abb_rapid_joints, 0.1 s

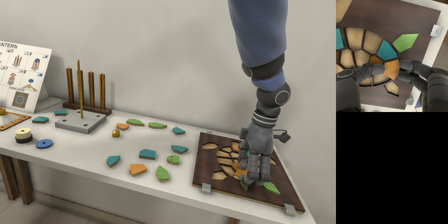R joints -10 122 -53 84 -28 36 -77, 350 -1037 27, -1 0 -100, -98 18 0, 31, tips 0 -28 159, 15 25 160, -15 25 160. Torso joints 639. Base. Camera -91 -711 409, 91 -13 -39, -9 -99 11
MoveAbsJ [-10.1,121.6,-52.7,83.8,-27.6,35.9,-77.1], vmax, fine, tool0;
g_MoveTo 30.7;
Set_thumb [0.0,-27.8,158.6];
Set_index [15.2,25.3,160.3];
Set_middle [-15.2,25.5,159.8];
Set_torso [638.9];
Set_base [0.0,0.0,0.0];

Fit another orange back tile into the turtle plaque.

MoveAbsJ [-10.1,121.5,-52.7,83.9,-27.6,35.7,-77.0], vmax, fine, tool0;
g_MoveTo 15.8;
Set_thumb [0.0,-25.0,157.5];
Set_index [15.2,22.4,159.3];
Set_middle [-15.2,23.5,158.9];
Set_base [-0.1,0.0,0.0];
